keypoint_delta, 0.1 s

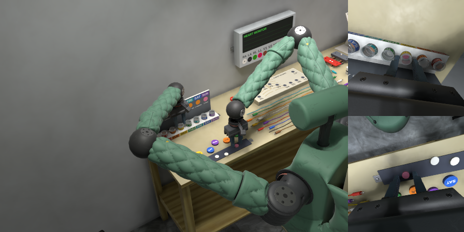R 163 1250 1365, 0 100 0, -88 0 -47, 35. L -115 1218 1525, 0 100 0, -88 0 -47, 35. Base. Camera 1279, -7 61 79, 99 12 0

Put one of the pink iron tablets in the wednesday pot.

R499509500500501499500501499 L500501500500499500500499500 B500500500
